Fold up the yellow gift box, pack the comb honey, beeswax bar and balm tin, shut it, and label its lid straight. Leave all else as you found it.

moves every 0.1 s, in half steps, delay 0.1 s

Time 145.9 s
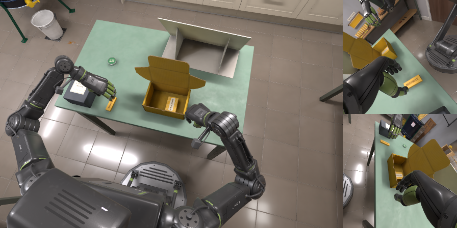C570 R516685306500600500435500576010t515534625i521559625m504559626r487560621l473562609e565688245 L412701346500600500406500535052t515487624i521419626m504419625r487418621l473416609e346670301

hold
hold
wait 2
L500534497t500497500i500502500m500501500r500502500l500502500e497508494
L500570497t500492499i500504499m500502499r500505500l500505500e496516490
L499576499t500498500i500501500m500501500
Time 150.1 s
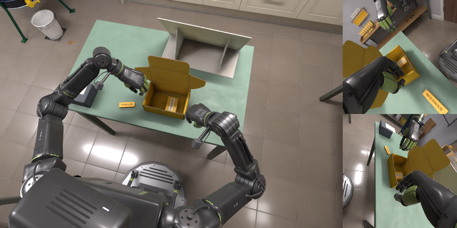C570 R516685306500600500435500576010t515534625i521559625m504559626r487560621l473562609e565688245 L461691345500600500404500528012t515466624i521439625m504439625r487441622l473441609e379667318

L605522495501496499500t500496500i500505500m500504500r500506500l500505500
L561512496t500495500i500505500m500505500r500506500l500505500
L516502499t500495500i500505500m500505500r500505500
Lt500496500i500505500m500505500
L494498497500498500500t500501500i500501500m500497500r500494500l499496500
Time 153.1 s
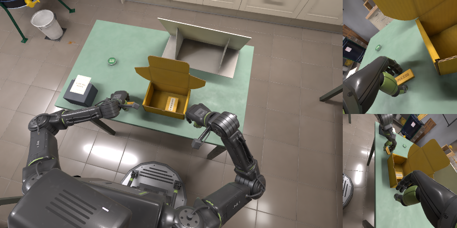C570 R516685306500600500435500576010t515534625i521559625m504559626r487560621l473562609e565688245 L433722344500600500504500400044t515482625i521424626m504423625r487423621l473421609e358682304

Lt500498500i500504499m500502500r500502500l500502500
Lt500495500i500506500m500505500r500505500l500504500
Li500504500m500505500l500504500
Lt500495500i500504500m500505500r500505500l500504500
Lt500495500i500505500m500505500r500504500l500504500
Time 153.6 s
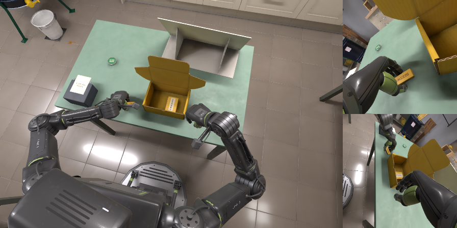C570 R516685306500600500435500576010t515534625i521559625m504559626r487560621l473562609e565688245 L433722344500600500504500400035t515479625i521429625m504429625r487428621l473425609e358682304

Lt500494500m500505500r500504500l500504500
Lt500494499i500505500m500505500r500504500l499504500
Lt500494499i500505500m500505500r500504500l499504500
Lt499499500i500506500m500505500r500504500l500505500
Lt500495499i500502499m500501499r500506500l500507500
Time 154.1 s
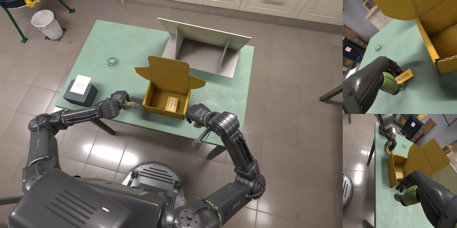C570 R516685306500600500435500576010t515534625i521559625m504559626r487560621l473562609e565688245 L433722344500600500504500400025t515475625i521435626m504435626r487434621l472431609e358682304

Lt500490498i500503499m500501499l500506500
Lt501486497r501501500
Lt500488497i500504499r501501500
Lt500488497i500506498m500503499l500502500
Lr500502499
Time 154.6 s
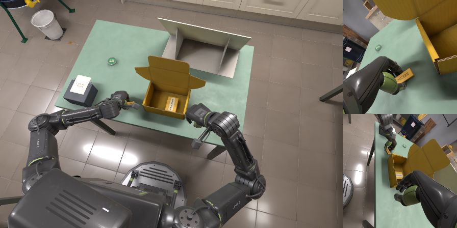C570 R516685306500600500435500576010t515534625i521559625m504559626r487560621l473562609e565688245 L433722344500600500504500400024t516473625i521434626m504434625r488435622l472437609e358682304

Lr500503499l500501500
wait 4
L499498501
hold
hold
L499464499
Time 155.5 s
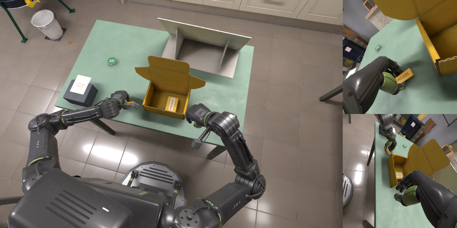C570 R516685306500600500435500576010t515534625i521559625m504559626r487560621l473562609e565688245 L433722344500600500504500400024t516474625i521435625m504435625r487436622l472439609e358682304

L500428497500502500500
L510408490500516500500
L520404480500534500500e500454520
L536416468500558500500e491456514
L551432458500578500500e493466510
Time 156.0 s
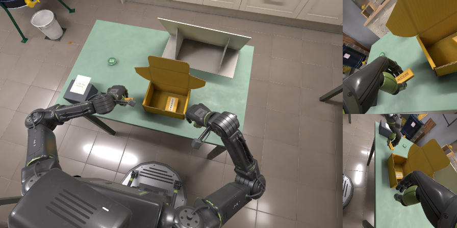C570 R516685306500600500435500576010t515534625i521559625m504559626r487560621l473562609e565688245 L436702342500600500485500401024t516473625i521435625m504435625r487436622l472439609e358672308

L558446459500588500500
L562454469500592500500
L568468486499592499500
L571484503499590499500t498489497
L575500522500590497500
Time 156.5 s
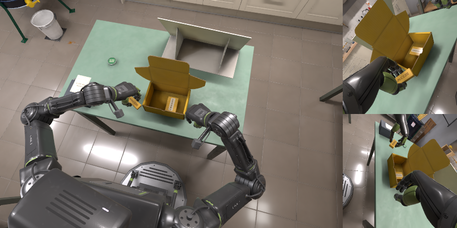C570 R516685306500600500435500576010t515534625i521559625m504559626r487560621l473562609e565688245 L453690334499600500416499446024t516473625i521435625m504435625r487436622l472439609e364668313

L579512535500590497500
L579518543501588499500
L575518542501582499500
L548512526501554499500
L517504509501520499500
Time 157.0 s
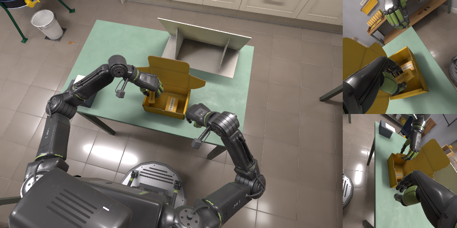C570 R516685306500600500435500576010t515534625i521559625m504559626r487560621l473562609e565688245 L475694344500600499403500522024t515474624i521435625m504435625r487436622l472439609e389668320

hold
hold
hold
hold
L497546500
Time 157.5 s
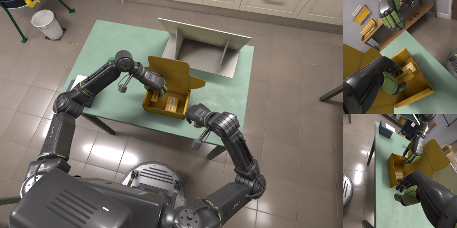C570 R516685306500600500435500576010t515534625i521559625m504559626r487560621l473562609e565688245 L475694345500600500403500526024t515474624i521435625m504435625r487436622l472439609e390668320

L497592500
L496602499
L497588500
L499568499
L500546497t500492498i499504499m500502499r500502499e501516493
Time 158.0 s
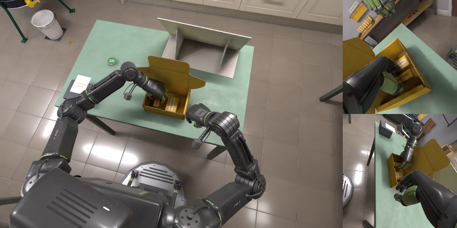C570 R516685306500600500435500576010t515534625i521559625m504559626r487560621l473562609e565688245 L475717345500600500403500526024t515474624i521435625m504435625r487436622l472439609e389680316

L499520499t500497500i500501500m500501500r500501500
L496504499t500501500i500499500m500499500r500499500l500499500
Lt500503500i501497500m500496500r500496500l500496500
Lt500505500i500495500m500494500r500495500l500494500
Lt500507500i500492500m500490500r500490500l500489500
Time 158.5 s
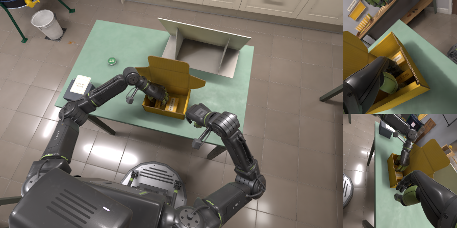C570 R516685306500600500435500576010t515534625i521559625m504559626r487560621l473562609e565688245 L475721345500600500403500526027t516476625i521433625m504434625r487434622l472437609e389680315

Lt499507499m500493500l500489500
Lm500496500r500495500l500491500
Lt499504499
Lt500502500
L499498499
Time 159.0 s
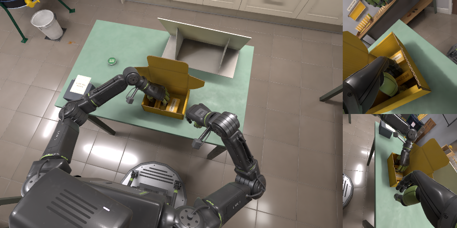C570 R516685306500600500435500576010t515534625i521559625m504559626r487560621l473562609e565688245 L475721345500600500403500526043t515483624i521425625m504425625r487425622l473423609e389680315

hold
Lt500499500
Lt500498500
Lt500497500
L499492499
L499464499
L497432497
L493408493
L486400486500498500500t500506500i500493500m500494500r500493500l500493500
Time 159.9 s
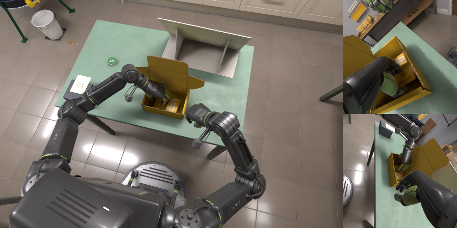C570 R516685306500600500435500576010t515534625i521559625m504559626r487560621l473562609e565688245 L475711345500600500403500526041t515481624i521425625m504425625r487425622l473423609e388675317

L468412464500488500500t500517500i500483500m500483500r500485500l500485499
L450432443500476500500r500485500e427478494
L434448436500472500500t500511500r500489500
L427456443500468500500l500497499
L424466468497460500500
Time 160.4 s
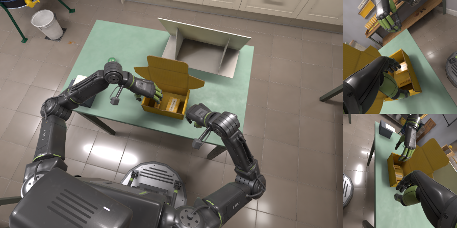C570 R516685306500600500435500576010t515534625i521559625m504559626r487560621l473562609e565688245 L463692333500600501400500508074t515498624i521409625m504409625r487408622l472408608e369669315

L422478498497452500500
L421488533497444500500
L419494560499440501500
L419498574500438500500
L417500579500436500500
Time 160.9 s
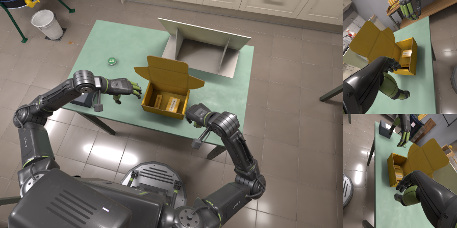C570 R516685306500600500435500576010t515534625i521559625m504559626r487560621l473562609e565688245 L441687339500600500409500458075t515498624i521409625m504408625r487407622l472407608e350665306

L416500580500436500500
L417500581501436501500
L423502581501436501500
L430504583500438500500
L440510590500442500500e513494513
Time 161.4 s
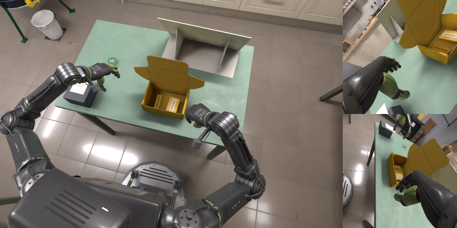C570 R515685306500600500435500576010t515534625i521559625m504559626r487560621l473562609e565688245 L418688362501600500450500413075t515498624i521409625m504408625r487407622l472407608e345664302

L453514594501450501500
L465518596501464501500
L475522600501476501500
L486528606501480501500
L495530606501480501500
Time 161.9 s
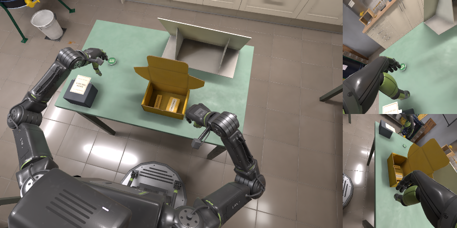C570 R515685306500600500435500576010t515534625i521559625m504559626r487560621l473562609e565688246 L407693387501600499484500401075t515498624i521409625m504408625r487407622l472407608e353664308

L499530599501482501500
L501524592501484501500
L501518566501488501500
L503506528504494501500
hold
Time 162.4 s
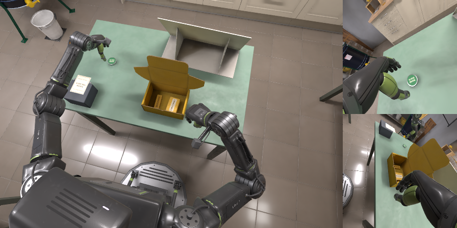C570 R516685306500600500435500576010t515534625i521559625m504559626r487560621l473562609e565688245 L405701413501600499502499400075t515498624i521409625m504408625r487407622l472407608e376662319

hold
hold
hold
hold
L503498497
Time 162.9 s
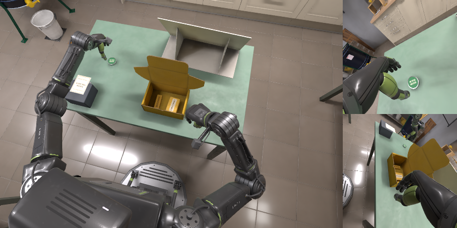C570 R516685306500600500435500576010t515534625i521559625m504559626r487560621l473562609e565688245 L406701413500600500502500400075t515498624i521409625m504408625r487407622l472407608e376662319

L503498497
hold
L500498497
hold
L500504497t500498500i500501500r500502500l500501501
L500534497t500493500i500503500m500502500
